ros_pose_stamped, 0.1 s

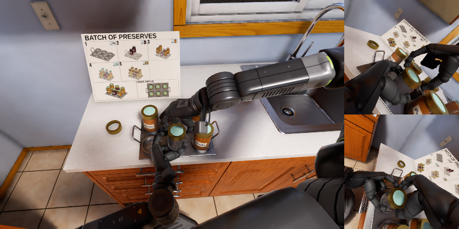R 352 -151 116, 1 0 -100, 68 73 0, 61, tips 9 8 124, 25 83 125, 8 85 126, -10 43 56, -22 42 51. L 343 -142 70, 54 -81 -21, -83 -55 0, 65, tips 14 -8 124, 24 -88 126, 7 -89 126, -10 -43 56, -22 -41 51. Base. Head -20 50. Camera 64 -29 564, 61 -22 -76, -34 -94 0
right_pose: {position: {x: 0.3516, y: -0.1513, z: 0.1162}, orientation: {x: 0.368, y: 0.930, z: 0.001, w: 0.003}}
right_gripper: {position: 0.0607}
right_thumb: {thumb_x: 0.0088, thumb_y: 0.0082, thumb_z: 0.1238}
right_index: {index_x: 0.0252, index_y: 0.0829, index_z: 0.1255}
right_middle: {middle_x: 0.0083, middle_y: 0.0850, middle_z: 0.1258}
right_ring: {ring_x: -0.0099, ring_y: 0.0432, ring_z: 0.0561}
right_little: {little_x: -0.0218, little_y: 0.0416, little_z: 0.0512}
left_pose: {position: {x: 0.3433, y: -0.1416, z: 0.0703}, orientation: {x: 0.685, y: -0.367, z: 0.555, w: 0.297}}
left_gripper: {position: 0.0652}
left_thumb: {thumb_x: 0.0139, thumb_y: -0.0083, thumb_z: 0.1239}
left_index: {index_x: 0.0238, index_y: -0.0883, index_z: 0.1260}
left_middle: {middle_x: 0.0068, middle_y: -0.0888, middle_z: 0.1264}
left_ring: {ring_x: -0.0100, ring_y: -0.0430, ring_z: 0.0557}
left_little: {little_x: -0.0217, little_y: -0.0415, little_z: 0.0511}
base: {forward: 0.0000, left: 0.0000, turn_left: 0.000}
head: {pan: -0.351, tilt: 0.868}

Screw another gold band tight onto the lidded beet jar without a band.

right_pose: {position: {x: 0.3547, y: -0.1627, z: 0.1353}, orientation: {x: 0.388, y: 0.921, z: 0.001, w: 0.003}}
right_gripper: {position: 0.0790}
right_thumb: {thumb_x: 0.0128, thumb_y: -0.0018, thumb_z: 0.1239}
right_index: {index_x: 0.0232, index_y: 0.0959, index_z: 0.1255}
right_middle: {middle_x: 0.0074, middle_y: 0.0970, middle_z: 0.1258}
right_ring: {ring_x: -0.0099, ring_y: 0.0412, ring_z: 0.0621}
right_little: {little_x: -0.0218, little_y: 0.0406, little_z: 0.0542}
left_pose: {position: {x: 0.3285, y: -0.1176, z: 0.0764}, orientation: {x: 0.685, y: -0.366, z: 0.555, w: 0.297}}
left_gripper: {position: 0.0876}
left_thumb: {thumb_x: 0.0149, thumb_y: 0.0057, thumb_z: 0.1239}
left_index: {index_x: 0.0238, index_y: -0.1013, index_z: 0.1260}
left_middle: {middle_x: 0.0068, middle_y: -0.1008, middle_z: 0.1254}
left_ring: {ring_x: -0.0100, ring_y: -0.0410, ring_z: 0.0617}
left_little: {little_x: -0.0207, little_y: -0.0385, little_z: 0.0541}
base: {forward: 0.0001, left: 0.0001, turn_left: 0.000}
